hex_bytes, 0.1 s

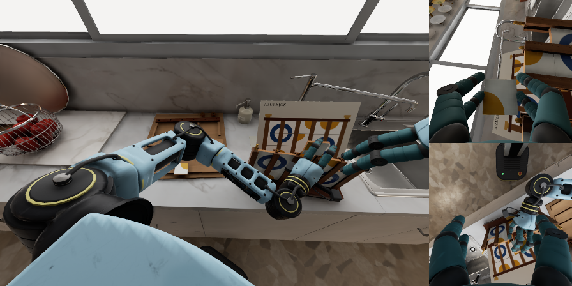R 306 225 117, 0 100 0, -85 0 52, 112, tips 19 -66 131, 19 66 131, -19 66 131, -19 -66 131. L 329 358 273, 73 -7 68, 11 99 -2, 51, tips 18 34 131, 19 -33 131, -19 -35 131, -19 35 131. Base. Head 32 49. Camera 1531, 0 75 66, 100 0 0

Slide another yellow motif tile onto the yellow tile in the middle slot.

8008008008008008000008008008008008008008008008008008008007FE81A7FE8008008008B58008008008008008008008008008007F27F3800800800800800
